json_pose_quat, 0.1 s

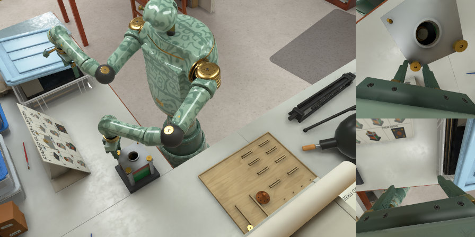R 408 -398 1122, 0 0 -100, 0 -100 0, 110. L 483 89 960, 0 0 -100, 74 68 0, 38. Base. Camera 755 878 2142, -41 -49 -77, -75 66 -2
{"right": {"position": [0.408, -0.398, 1.122], "rotation": [0.000, -1.000, 0.000, 0.000], "gripper": 0.110}, "left": {"position": [0.483, 0.089, 0.960], "rotation": [0.000, 0.403, 0.915, 0.001], "gripper": 0.038}, "base": [0.000, 0.000, 0.000]}

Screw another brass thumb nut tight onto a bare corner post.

{"left": {"rotation": [0.000, 0.496, 0.869, 0.001], "gripper": 0.003}}
